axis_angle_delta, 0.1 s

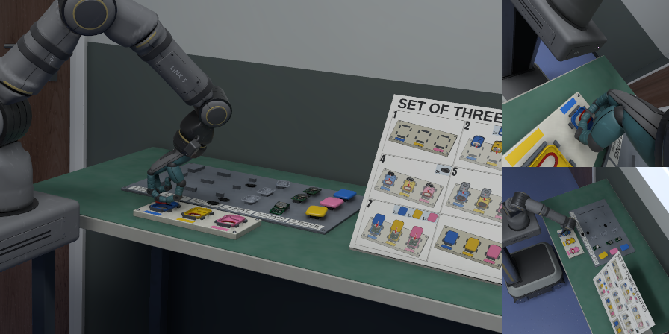R 315 -195 18, 1 -13 -99, -11 99 -13, 0, tips 15 33 91, 16 43 92, 6 38 54. Base. Camera -993 -1041 503, 86 44 -25, 47 -88 6

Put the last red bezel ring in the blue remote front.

position: 0.0 0.1 -0.5; rotation: 0.00 -0.03 1.00 1.0; thumb: 0.0 0.5 -0.3; index: 0.1 -0.4 -0.2; middle: 0.0 0.0 0.0
base: 0.0 0.0 0.0
